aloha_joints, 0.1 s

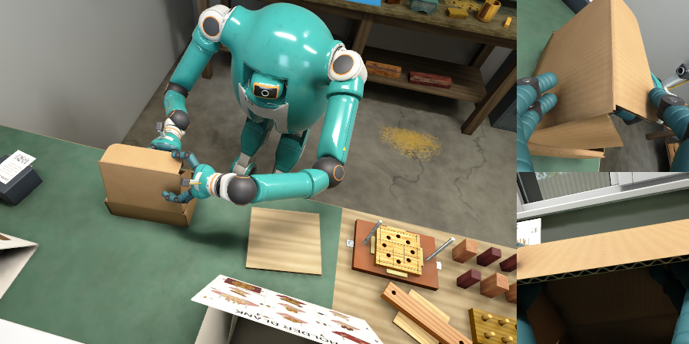R joints 34 28 -23 117 -17 -32 142, 597 -98 199, 93 34 10, 35 -93 -11, 97, tips 0 -58 146, 12 56 147, -12 56 146. L joints 71 30 -25 77 100 -69 80, 577 -44 204, 2 -92 -39, -74 -27 61, 93, tips 0 56 145, 12 -53 147, -12 -55 146. Torso joints 443. Base. Camera 966 380 962, -55 -24 -80, -48 87 7
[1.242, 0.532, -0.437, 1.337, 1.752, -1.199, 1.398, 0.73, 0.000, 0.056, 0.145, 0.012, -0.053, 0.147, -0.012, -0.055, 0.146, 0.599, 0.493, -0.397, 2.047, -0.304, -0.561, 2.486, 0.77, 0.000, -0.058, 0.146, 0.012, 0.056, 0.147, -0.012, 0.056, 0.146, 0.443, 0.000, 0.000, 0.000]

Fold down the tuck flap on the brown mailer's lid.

[1.239, 0.519, -0.450, 1.301, 1.748, -1.210, 1.367, 0.63, 0.000, 0.053, 0.145, 0.012, -0.053, 0.147, -0.012, -0.048, 0.147, 0.542, 0.439, -0.383, 2.003, -0.426, -0.470, 2.536, 0.75, 0.000, -0.055, 0.146, 0.012, 0.056, 0.146, -0.012, 0.056, 0.146, 0.443, 0.000, 0.000, 0.000]
